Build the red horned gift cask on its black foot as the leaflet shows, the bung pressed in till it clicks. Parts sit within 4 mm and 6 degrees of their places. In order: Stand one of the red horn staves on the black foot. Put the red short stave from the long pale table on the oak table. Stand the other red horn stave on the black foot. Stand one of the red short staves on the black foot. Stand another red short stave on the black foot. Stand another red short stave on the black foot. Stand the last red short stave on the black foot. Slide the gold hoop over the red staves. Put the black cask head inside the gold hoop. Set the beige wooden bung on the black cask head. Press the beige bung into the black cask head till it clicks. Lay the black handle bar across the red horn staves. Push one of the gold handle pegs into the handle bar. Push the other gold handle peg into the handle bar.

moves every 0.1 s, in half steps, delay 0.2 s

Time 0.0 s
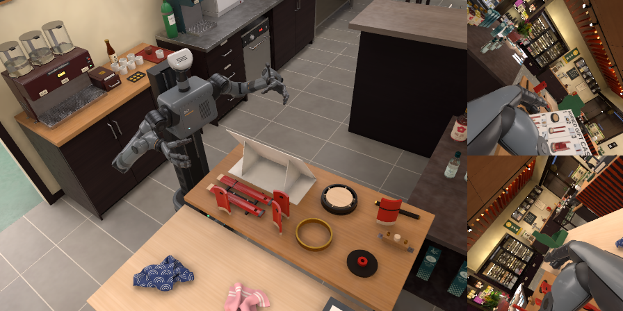C543 R417755541600497498498509400096t517487622i529606624m506607625r482607621e310815594 L521769649458500409410488542096t517513622i529394624m506393625r482393621e467821752

hold
R500498500 L500498500
R500490500e500490500 L500490500e500490500
R500482500e500480500 L500480500e500480500
R500474500e501472502 L500472500e498472501
R500466500e501466502 L500466500e497466499
R500456500e500458500 L500458500e500458500
R500450500e501454496 L500452500e503454501
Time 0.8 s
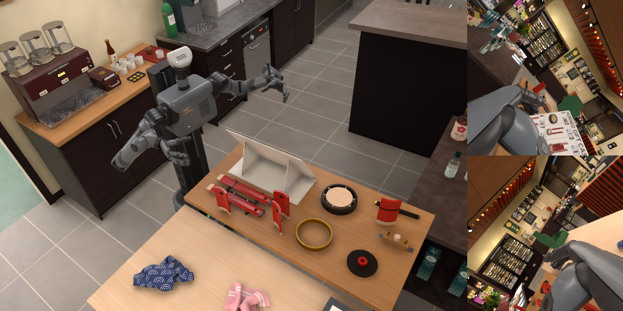C543 R417751541600497498498509400096t517487622i529606624m506607625r482607621e310812594 L521765649458500409410488542096t517513622i529394624m506393625r482393621e468817752

R500448500e500452492 L500448500e507452502
R500452500e500454494 L500450500e506456500
R500456500e499458498 L500456500e502458499
R500458500e500460500 L500460500e498458501
R498458501e500460500 L498460501e498460501
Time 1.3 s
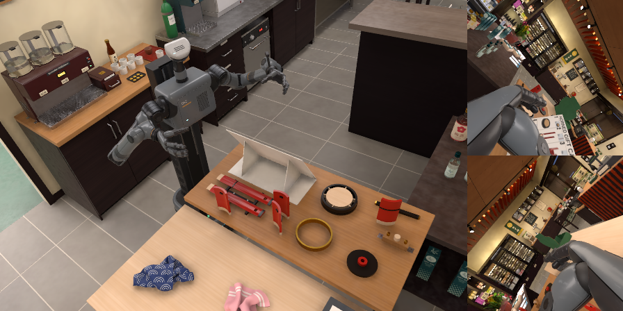C543 R417738541600497498498509400096t517487622i529606624m506607625r482607621e310799593 L521752649458500409410488542096t517513622i529394624m506393625r482393621e469804752

R498460501e501462502 L498460501e500462500
R500464500e499462503 L500462500e497462499
R502462499e501460502 L500460500e500460500
R500458500e499458498 L500458500e500458500
R500458500e500460500 L500460500e500460500
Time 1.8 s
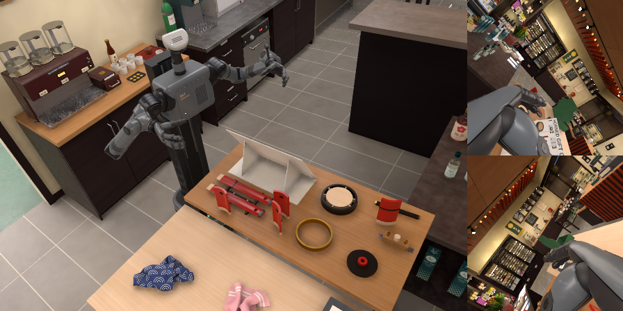C543 R416727541600497498498509400096t517487622i529606624m506607625r482607621e310788593 L521740649458500409410488542096t517513622i529394624m506393625r482393621e469793752

R500458500e500458500 L500458500e500458500
R500460500e499460503 L500460500e498460501
R500460500e501460502 L500460500e500460500
R500460500e500460500 L500460500e500460500
R500458500e500460500 L500458500e500460500
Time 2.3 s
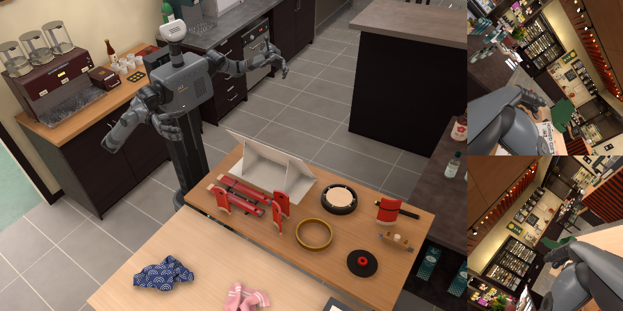C543 R417715541600497498498509400096t517487622i529606624m506607625r482607621e310776593 L521729649458500409410488542096t517513622i529394624m506393625r482393621e469782752

R500460500e501460502 L500460500e500460500
R500462500e499460503 L500462500e498460501
R500460500e498460501 L500460500e500460500
R500460500e500460500 L500460500e500460500
R500460500e501462502 L500460500e500460500
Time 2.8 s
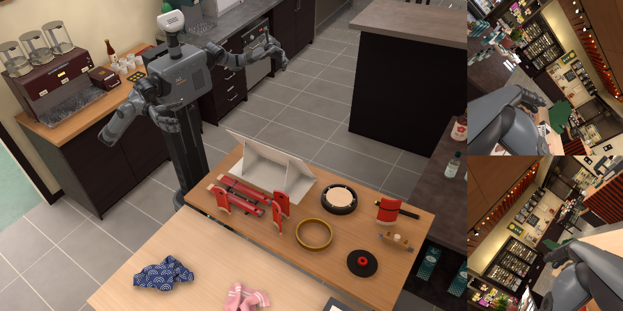C543 R417704541600497498498509400096t517487622i529606624m506607625r482607621e310765593 L521718649458500409410488542096t517513622i529394624m506393625r482393621e468770752

R500458500e500460500 L500458500e500460500
R500460500e499460503 L500460500e498460501
R500468500e499464509 L500468500e494464500
R498476501e499472511 L500476500e491472499
R498484501e500482506 L498484501e496482499
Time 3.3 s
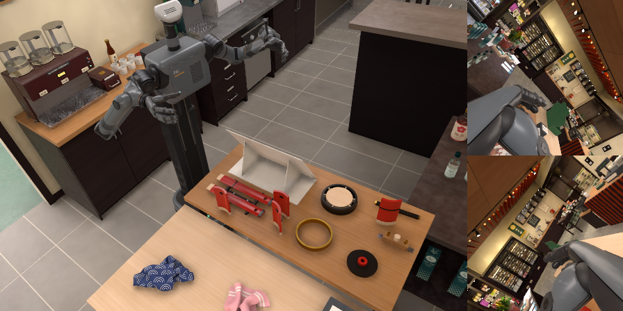C543 R417693541600497498498509400096t517487622i529606624m506607625r482607621e310754593 L521706649458500409410488542096t517513622i529394624m506393625r482393621e468759752

hold
hold
hold
hold
hold
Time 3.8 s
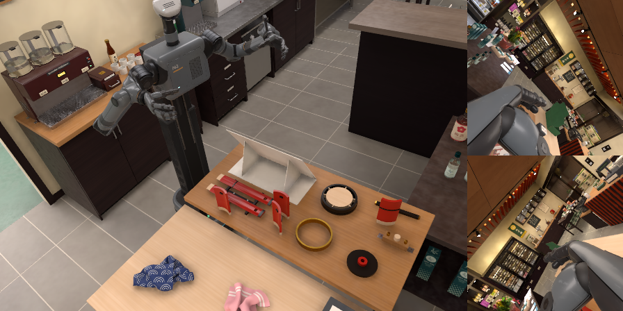C543 R416689541600497498498509400096t517487622i529606624m506607625r482607621e310750595 L521703649458500409410488542096t517513622i529394624m506393625r482393621e467755752

R488494481503498495500t500502501i500498501m500497500r500497500 L500508494493492511500t500498501i500502501m500503500r500503500
R476488464509496489500t500508502i499492501m500492500r501492500 L500518487484484522500t500492502i499508501m500508500r501508500
R477492465517492482500t500511501i499489501m500488500r501488500 L499520484478482530500t500489501i499511501m500512500r501512500
R484500476525490473500t500511501i499489500m500488500r501489500 L497518482473480534500t500489501i499511500m500512500r501512500
R489502478530488468500t500512500i499489500m500488500r501488500 L498520482468478537500t500488500i499511500m500512500r501512500
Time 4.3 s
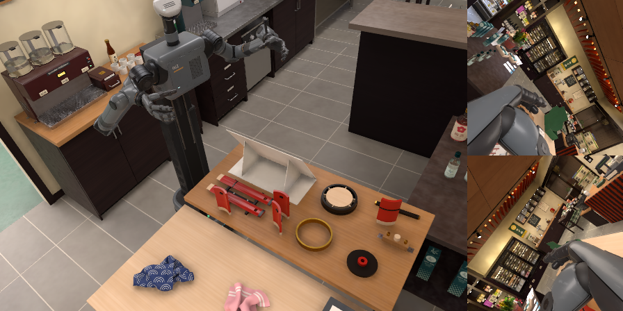C543 R414688537600493499500512401096t517490623i529602625m506604625r482603621e311750595 L521705648464491407409483537096t517510623i529398625m506397625r482397621e463757751

R489502478533486465500t500503500i500498500m500499500r501494500 L500520481464478539500t500488500i499512500m500512500r501512500
R489504478536486461500t500517500i499491500m500495500r501494500 L502522479459480538500t500489500i499512500m500512500r501512500
R488506476541486462500t500503500i500496500m500496500r500497500 L503522476457482537500t500489500i499512500m500512500r501512500
R490508476541484464500t500503500 L503522476456486535500t500490500i499511500m500512500r501511500e465538456
R493510477541484462500t500507499i500495500m500497500 L503522476456488533500t500491500i500505500m500505500r500505500e451554425
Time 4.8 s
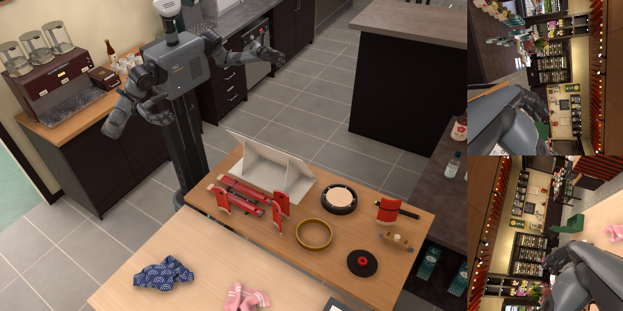C543 R410687532594465505518534408071t517503624i527590625m506591625r484589621e317759597 L522709643489457410412463529062t517493624i527415625m506414625r484415621e451763749

R493512479539486465500t500499500i500501500 L505522475453490531500t500498500i500504500m500504500r500504500e472538444
R494512481540488467500i500501500 L505522475453492531500t500497500e522504495
R499514484542488468500 L506526479453494530500m500501500e545494509
R502514487542486466500 L508526485450496528500t500489498i499507499m500504499e533506485
R502516487542488466500 L508524485448500527500t500498500i500501500m500501500e523518466
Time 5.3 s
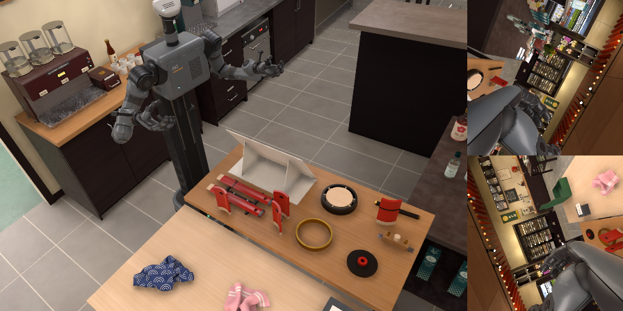C543 R407689524573432496549556433058t517510624i527585625m506586625r484586621e326767600 L524714636521422441423449539038t517481624i526427625m506427625r485427621e446771738

R504520486544488467500 L507522481446502523500i500499500e518522457
R504524486544488467500 L505522482446502521500e517520453
R505524490544488467500 L506522486446504521500i500498500m500499500
R510524493545490469500 L508520491446506521500
R513526496545490469500 L508520493445506519500
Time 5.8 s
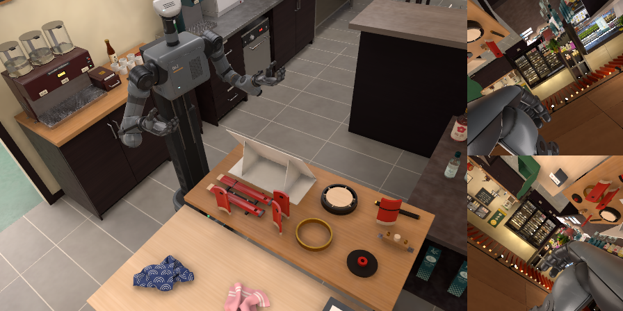C543 R407694519550418472574557465060t517509624i527585625m506585625r484586621e331772604 L526720633542411485434458563033t517478624i526429625m506429625r485428621e453775729

R514528498547490469500 L508520493445508517500
R515530495547492469500 L507518496444510515500
R518532497545492469500 L506518498443510514500
R519532500545492469500 L506518500443510514500
R520532502547494469500 L508516504445510513500
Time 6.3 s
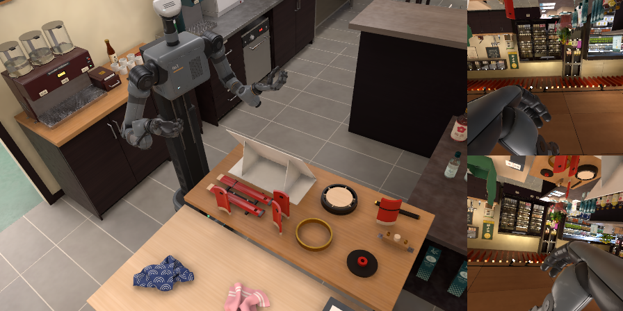C543 R410701516529425440592539495060t517509624i527585625m506585625r484586621e332773609 L528726632558423527444487582034t517478624i526428625m506428624r485428621e457778717

R521534502547494469500 L508516506445510511500
R524534503547494469500 L506516506442512510500
R524536503547496469500 L507516508442512510500
R524538503547498469500 L507516510444510509500
R526540504547498470500 L508514512444510507500e513498488
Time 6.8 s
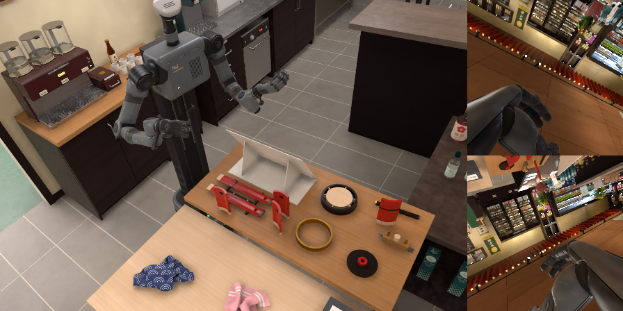C543 R415711516514451414599507513060t517509624i527585625m506585625r484586621e323767606 L531732634569453555452527583034t517478624i526428625m506428624r485428621e457780708

R529540506547500470500 L509514516444510507500e517498493
R532538507547502470500 L510514518444510507500
R532538507547502470500 L508514518441508506500e501500491
R530540507547504470500 L505512517441508506500e513498496
R530542507549506470500 L505512517443508505500e505500496
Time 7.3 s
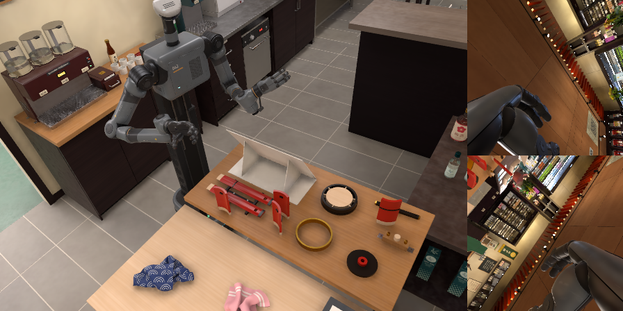C543 R423724516506491401596472509060t517509624i527585625m506585625r484586621e320762597 L533738638577492563456565562034t517478624i526428625m506428624r485428621e458780704

R532542507549506470500 L508512520442506503500e492502494
R533540506547508470500 L509514522442504503500e504498501
R533540506548510472500 L509512522442502503500e507498502
R533542506546512473500 L508512520442502503500e496502495
R532544507546514473500 L508512520442500503500e497502497
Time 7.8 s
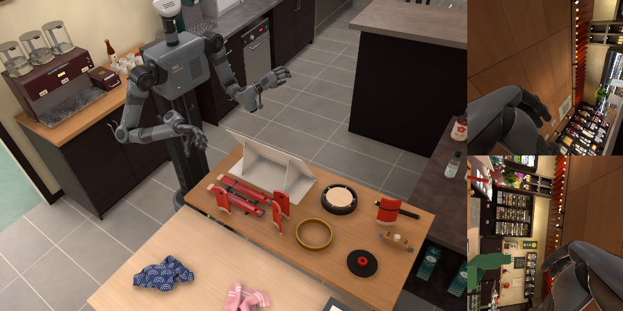C543 R431737518505535407583446484060t517509624i527585625m506585625r484586621e333769596 L535743643581529551455587521034t517478624i526428625m506428624r485428621e460780704

R532544507547518475500 L508510520443498505500e502500499
R533542506547520477500 L510510520442498503500e496500495
R533542506547522477500 L510512518442496503500e503498497
R533544506546524479500 L509510516442494503500e505498494
R533544506545526482500e568502504 L511508513447492504500e508498493
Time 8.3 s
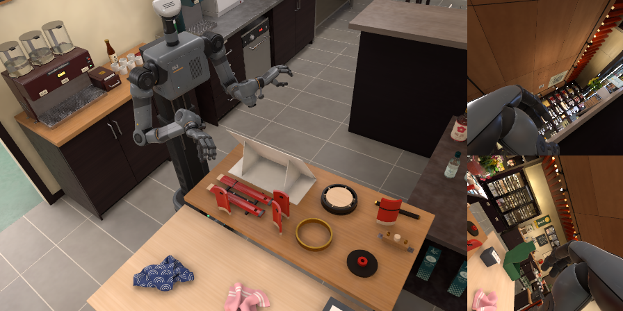C543 R441751520507572430563443448060t517509624i527585625m506585625r484586621e353777599 L538747648579555527452583472034t517478624i526428625m506428624r485428621e459780704

R533544506545528482500e547492477 L510508512451490505500e508500491
R531544505543532484500e540486467 L511508509457490503500e497502484
R528546502542536487500e542484468 L512508505465492503500e490502480
R528546504539540490500e545482471 L509504501480494502500
R532544507536542493500e544478465
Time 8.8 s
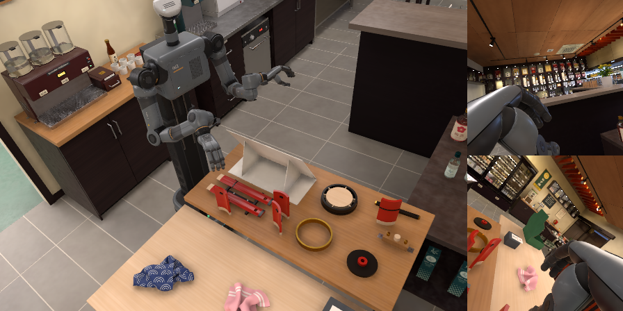C543 R449763523510592462538461416060t517509624i527585625m506585625r484586621e370777597 L541750651576565504453559435034t517478624i526428625m506428624r485428621e460780702

R531542505532546494500e544476465
R526542504527548498500e547474469 L501500502500500500500
R525540505523550501500e550472474
R524538503518552503500e555470481
R520534502510552505500e558474492
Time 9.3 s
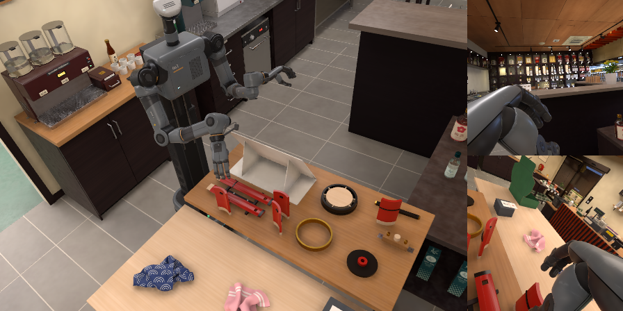C543 R458777525508599494493494400060t517509624i527585625m506585625r484586621e382771588 L542751651575566498454550426034t517478624i526428625m506428624r485428621e459780699

R518532503507548508500
R516526503500544508500
R511520501496538508500
R504512501497524505500
hold
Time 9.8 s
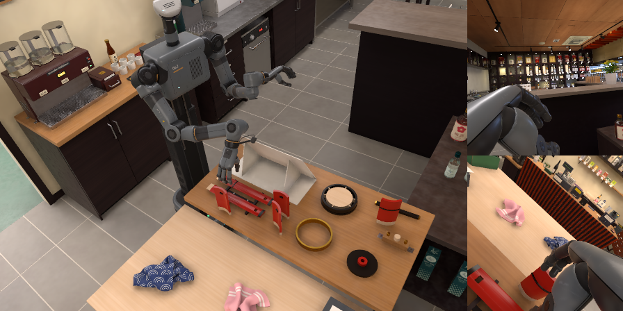C543 R464787526502600501448502415060t517509624i527585625m506585625r484586621e398764587 L542751651575566498454550426034t517478624i526428625m506428624r485428621e459780699

hold
hold
Rm500494500
Rm500489501
Rm500485498
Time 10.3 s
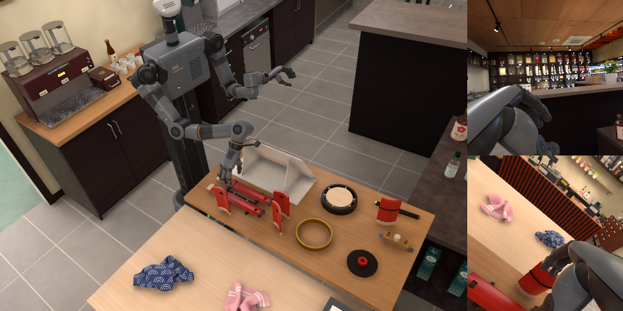C543 R464788526500600500439500421060t517509624i527585625m506585625r484586621e402762587 L542751651575566498454550426034t517478624i526428625m506428624r485428621e459780699

Rm500484496
Rm500484495
Rm500485494
Rm500486493
Rm500486492
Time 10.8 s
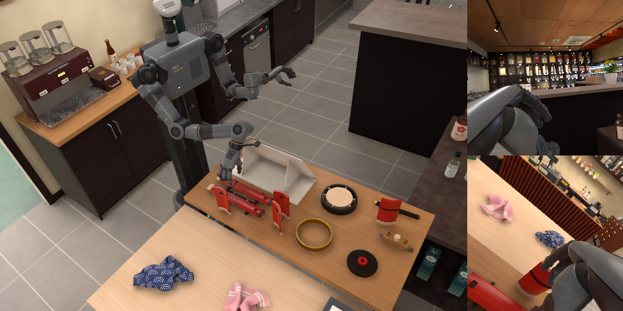C543 R464788526500600500439500421050t517508624i527585625m506565621r484586621e402762587 L542751651575566498454550426034t517478624i526428625m506428624r485428621e459780699

Rm500487491
Rm500488490
Rm500490490
Rm500494492
R500508500
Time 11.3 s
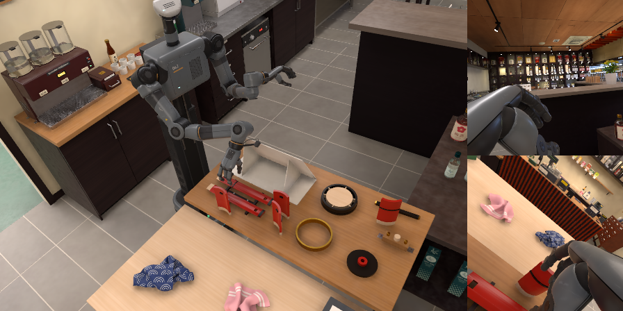C543 R464788526500600500439500421039t517508624i527585625m506543608r484586621e402762587 L542751651575566498454550426034t517478624i526428625m506428624r485428621e459780699

R497544499
R496584499
R496602501499500498500
R496604501
R496602501
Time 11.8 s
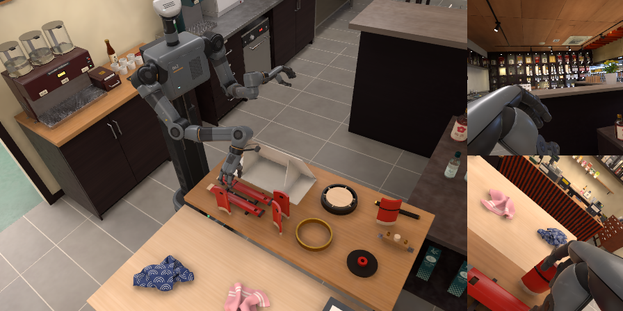C543 R464798526500600500439500421036t517508624i527585625m506537601r484586621e400763589 L542751651575566498454550426034t517478624i526428625m506428624r485428621e459780699

R496596501499502498500
R498580501
R500566500
R500550500
R500534500
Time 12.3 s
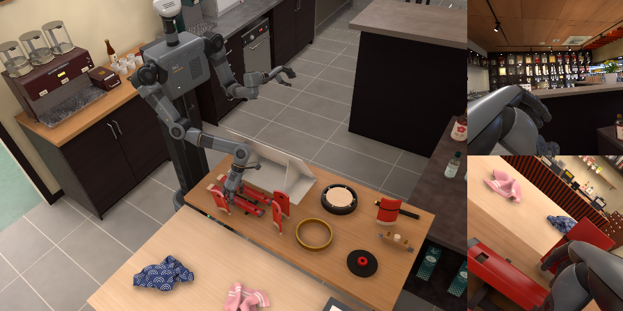C543 R463823526501600500438501421036t517508624i527585625m506537601r484586621e401765592 L542751651575566498454550426034t517478624i526428625m506428624r485428621e459780699

R500518500
hold
Rm500501503
hold
Rm500502505
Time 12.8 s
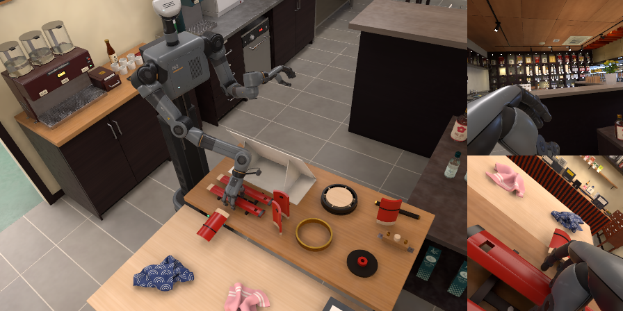C543 R463832526501600500438500421036t517508624i527585625m506536599r484586621e403763592 L542751651575566498454550426034t517478624i526428625m506428624r485428621e459780699

Rt501509500i499493500r501493500
Rt502512500i499492501m500503505r501490501
Ri499494502m500503504r501493502
Rt501509499i499494501m500504502r501493501
Rt502512499i499493501m500503501r501491500
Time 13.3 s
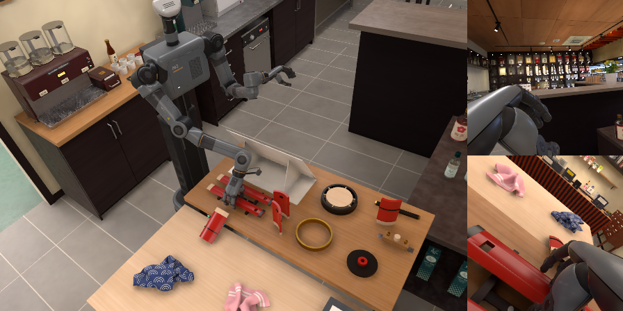C543 R464832526501600500438500421030t517512624i527581625m506536601r484582621e403763592 L542751651575566498454550426034t517478624i526428625m506428624r485428621e459780699

Rt502516497i499491500m500502499r501490500
Rt503518497i499491500m500500499r501491499
Rt503520496i499489499m500498499r501490499
Rt503521495i499489498m500496500r501490498
hold
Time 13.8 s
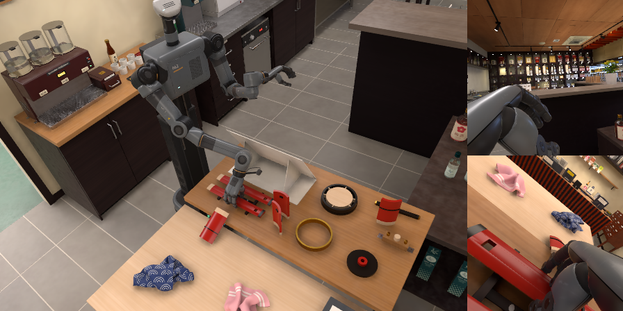C543 R464832526501600500439500421021t519518624i526571627m506538600r485572623e403764592 L542751651575566498455550426034t517478624i526428625m506428624r485428621e459780700

hold
R498488501t500505500m500502502
R498466501t500507500m500504504
R499444498t499508501m500506505e481506491
R499432498500500500500t500511500m500506505
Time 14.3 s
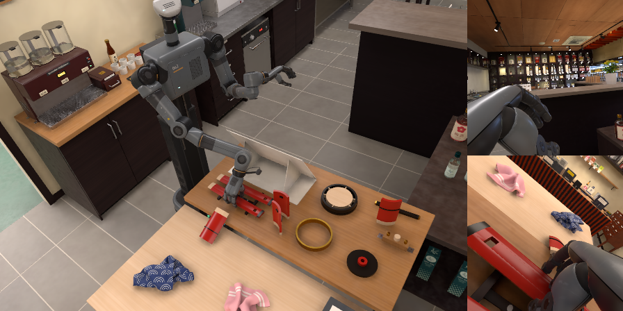C543 R464831526501600500439501421019t520517624i526571627m506535599r485570623e403764593 L542751651575566498454550426034t517478624i526428625m506428624r485428621e459780699

R500418500500498500500t500515500m500505504
R497410499501496497500t501517499m500503503
R495408491501484489500
R491410484502472480500e449518485
R488416483504468478500e436512470
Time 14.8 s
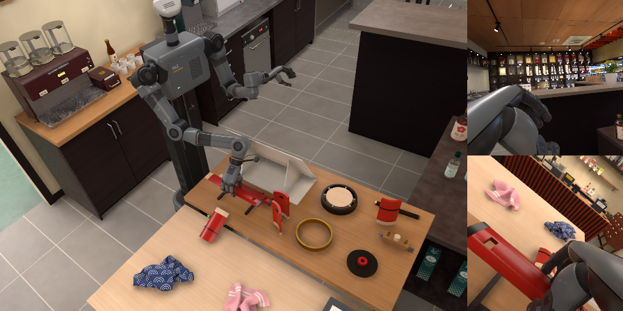C543 R463811526503600500440502420023t520515625i526570627m506539602r485569623e398766591 L542751651575566498454550426034t517478624i526428625m506428624r485428621e459780699

R491418484503466476500e442504470
R494420487503464476500e452504481
R495420489501464477500e462502487
R497422490501466477500e469502487
R497424490502466474500
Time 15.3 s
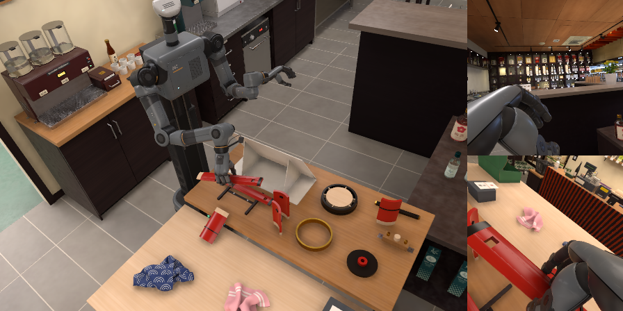C543 R461785522525597506472513405023t521516626i526570627m506539603r485569623e383769585 L542751651575566498454550426034t517478624i526428625m506428624r485428621e459780699

R496426493502466474500
R498424494503466476500
R499424498503464476500
R503424501500464475500
R503422503500466475500
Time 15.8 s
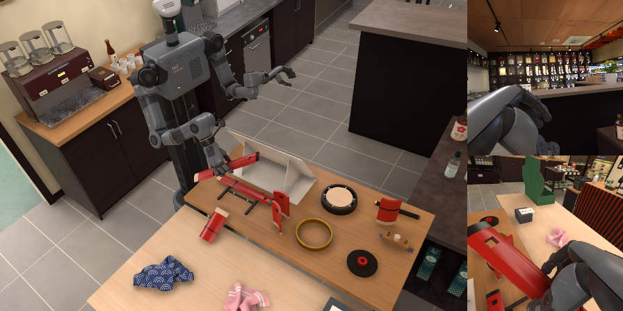C543 R461764520543588519508517402023t521516626i526570627m506539603r485569623e377768582 L542751651575566498454550426034t517478624i526428625m506428624r485428621e459780699

R504420505501466477500
R502416508501464477500
R503414510501466477500
R505414511501466477500
R505416511502468479500
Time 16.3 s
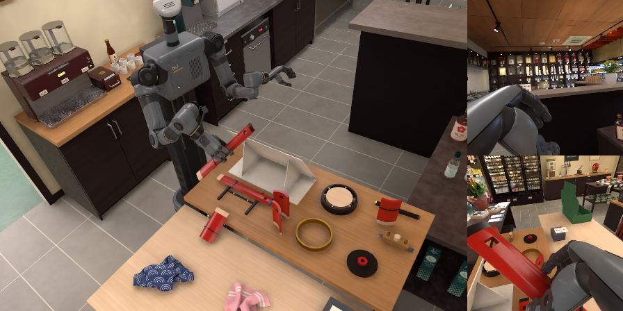C543 R462744522552578534541512410023t521516626i526570627m506539603r485569623e378764577 L542751651575566498454550426034t517478624i526428625m506428624r485428621e459780699

R504424507500470481500
R503436503499474484500
R500464500501484489500
R500488500
hold
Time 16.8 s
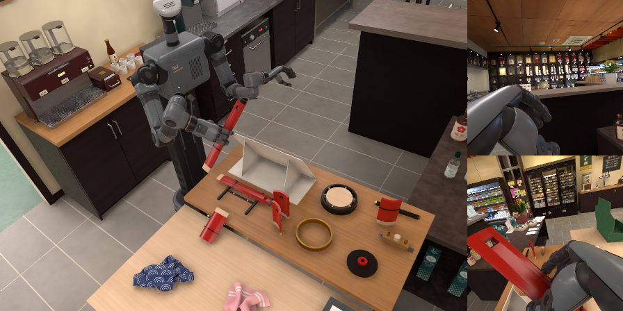C543 R464721525554568550568500427023t521516626i526570627m506539603r485569623e384756569 L542751651575566498454550426034t517478624i526428625m506428624r485428621e459780699

hold
hold
B498500495
B496500487
R496498501 B493500477
R494498500 L496498499 B489500468
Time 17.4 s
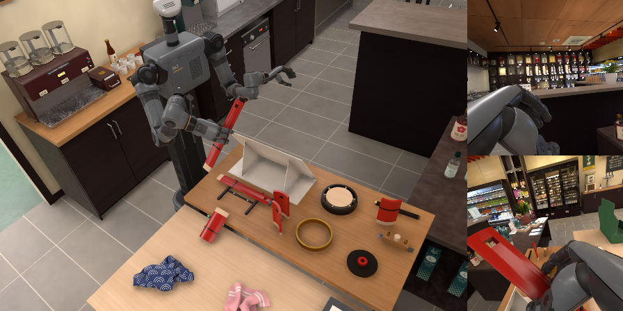C543 R464720525554567551569500428023t521516626i526570627m506539603r485569623e384755569 L542751651575566498454550426034t517478624i526428625m506428624r485428621e459780699

R492498500 B486501459
B484501451
R496498501 L496498501 B481501445
R498498501 B479501440
B477501434
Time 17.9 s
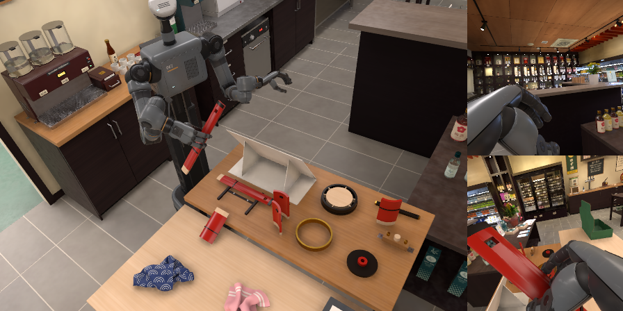C543 R438721522560567544558500419023t521516626i526570627m506539603r485569623e366755576 L534751636574566488445550433034t517478624i526428625m506428624r485428621e458780695

L498500501 B476502428
R496498501 B475502424
B474502423
B472502422
B472502420
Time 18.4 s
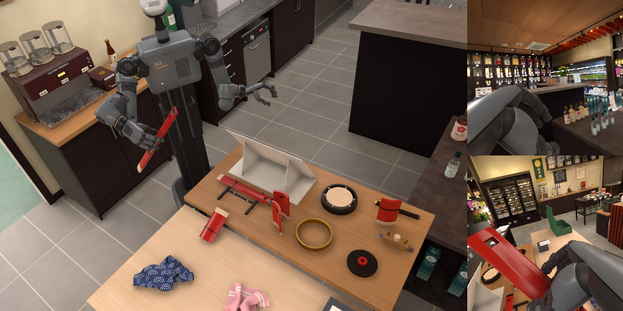C543 R395720524569567528538500408023t521516626i526570627m506539603r485569623e334755596 L514751613569566471431550447034t517478624i526428625m506428624r485428621e453780687

B473502420
R501498504 B474502423
B474502426
B475502429
B477502434
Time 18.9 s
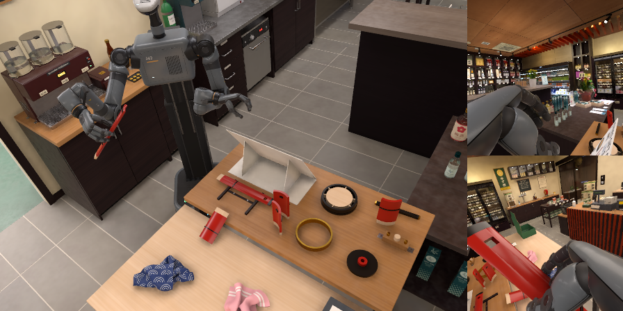C543 R341720543574567506509500400023t521516626i526570627m506539603r485569623e305755630 L481751592558566452418550471034t517478624i526428625m506428624r485428621e446780681

B479502440
B481501446
R503500497 L504500499 B484501453
B486501460
R503500497 B489501468
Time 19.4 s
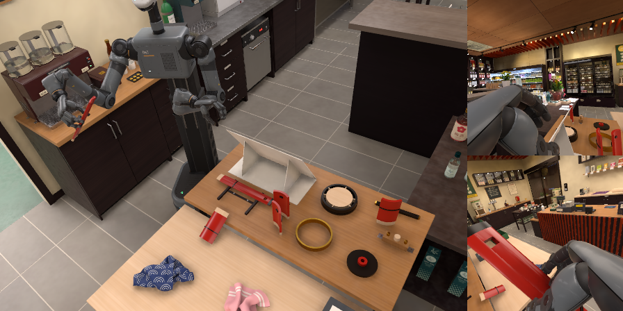C543 R298720574573567485481500402023t521516626i526570627m506539603r485569623e289755663 L446751582542566438413550494034t517478624i526428625m506428624r485428621e439780677

B492501477
R503500497 L502502499 B495501486
L504502499 B499501493
B505501495
B513501490
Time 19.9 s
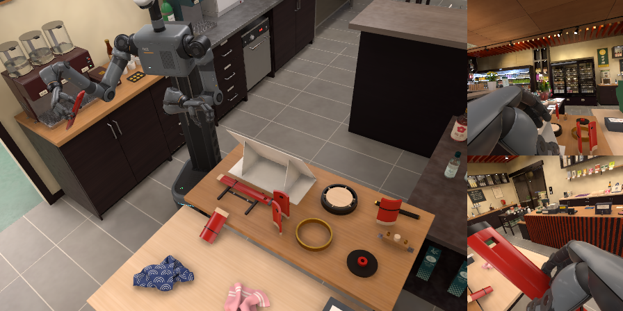C543 R285720589571567478470500405023t521516626i526570627m506539603r485569623e285755679 L433751581535566434413550504034t517478624i526428625m506428624r485428621e435780676

B522500482
B532500473
B540499466
L494502494 B547499462
R495502497 B553498458
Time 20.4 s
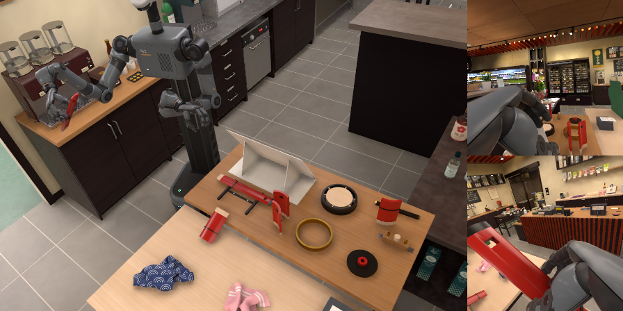C543 R278720584570567475466500406023t521516626i526570627m506539603r485569623e281755674 L425751570532566432413549507034t517478624i526428625m506428624r485428621e431780666

L497500499 B558497455
R498500501 B561497452
B564496452
B565496452
B565496453
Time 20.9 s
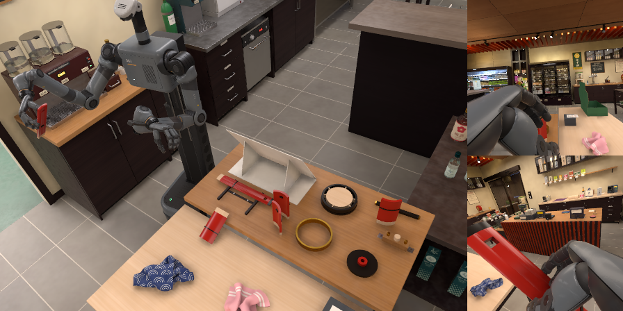C543 R250720574566567466454500411023t521516626i526570627m506539603r485569623e263755661 L395751541523566429415549519034t517478624i526428625m506428624r485428621e410780631

B563496456
B559497459
B554497464
B549498468
B542498472
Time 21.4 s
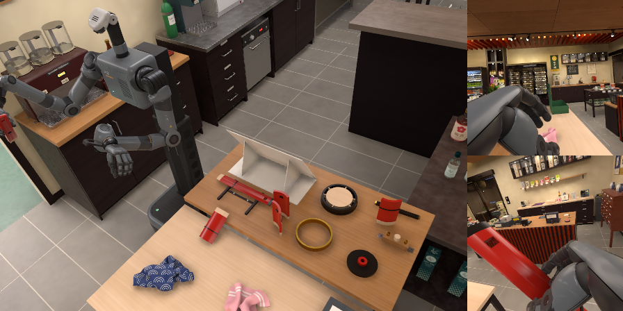C543 R208721567558567454437500422023t521516626i526570627m506539603r485569623e241755651 L343751506508566426421550535034t517478624i526428625m506428624r485428621e380780595

B535498477
R505496503 B526498483
R507496502 L508498504 B517499491
hold
B502499503
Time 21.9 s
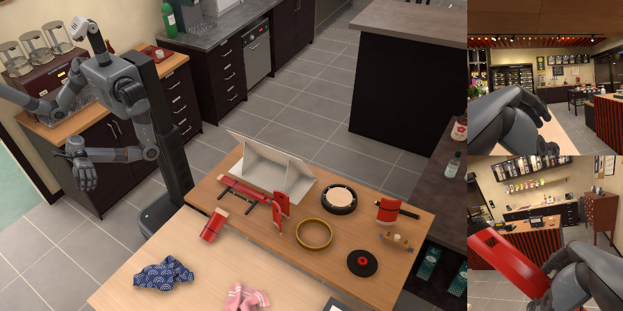C543 R184721566553567448429500429023t521516626i526570627m506539603r485569623e226755646 L312751490500566425425550544034t517478624i526428625m506428624r485428621e359780575

B501499508
B503499515
B505499523
R496504493 B506499531
B507499539
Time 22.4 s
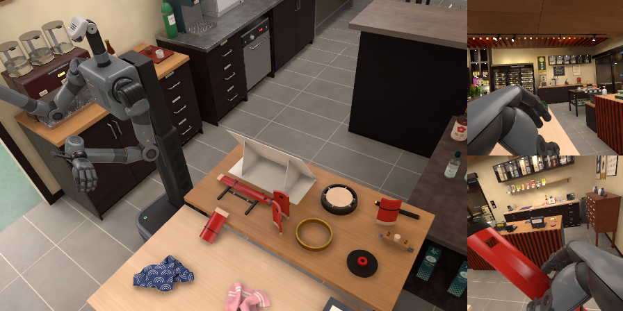C543 R185720562554567448431500428023t521516626i526570627m506539603r485569623e225755642 L315751489502566425424550542034t517478624i526428625m506428624r485428621e359780574

L506500498 B509499547
R506496500 B510499553
B511500560
L500500500 B512500565
B514500571
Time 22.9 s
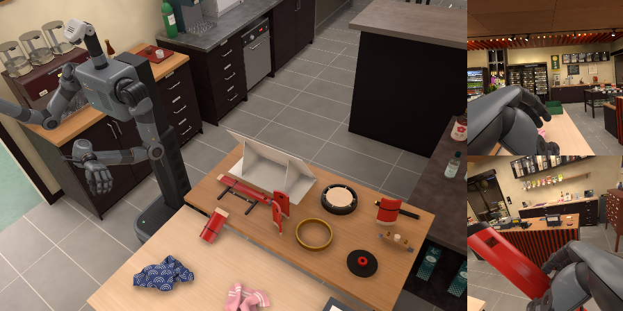C543 R196720537561567457442500418023t521516626i526570627m506539603r485569623e223755623 L334751485513566426419550530034t517478624i526428625m506428624r485428621e365780576

R501500497 B515500575
B515500580
L504500501 B515501584
B516501587
R504498501 B517501588
